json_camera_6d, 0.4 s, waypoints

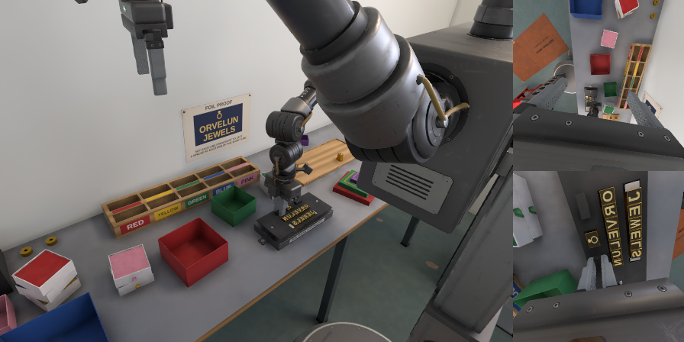R 73 123 996, -5 84 54, 64 44 -62, 11. L -185 -165 553, -4 83 56, -49 -50 71, 110. Base. Camera 703, 4 -83 -55
{"right": {"position": [0.073, 0.123, 0.996], "rotation": [0.763, -0.321, 0.560, 0.644, 0.441, -0.624], "gripper": 0.011}, "left": {"position": [-0.185, -0.165, 0.553], "rotation": [-0.873, 0.238, -0.425, -0.485, -0.504, 0.715], "gripper": 0.110}, "base": [0.000, 0.000, 0.000]}

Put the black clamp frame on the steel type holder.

{"right": {"position": [0.073, 0.131, 1.001], "rotation": [0.763, -0.323, 0.560, 0.645, 0.440, -0.625], "gripper": 0.000}, "left": {"position": [-0.185, -0.165, 0.553], "rotation": [-0.873, 0.238, -0.425, -0.485, -0.503, 0.715], "gripper": 0.110}, "base": [0.000, 0.000, 0.000]}
